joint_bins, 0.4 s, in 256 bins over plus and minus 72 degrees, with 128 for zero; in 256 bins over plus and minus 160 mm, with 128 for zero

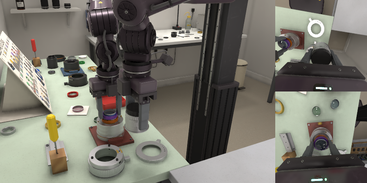R joints 73 -11 -115 63 -64 -6 77, 407 102 90, 0 0 -100, -100 0 0, 49. L joints 67 63 -94 109 -70 -18 137, 389 277 157, 0 0 -100, -6 100 0, 58. Torso joints 917. Base. Camera 611 774 471, -38 -84 -40, -91 41 1

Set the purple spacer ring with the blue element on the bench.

133 131 131 138 124 128 133 94 128 128 128 128 128 128 128 93 128 128 128 128
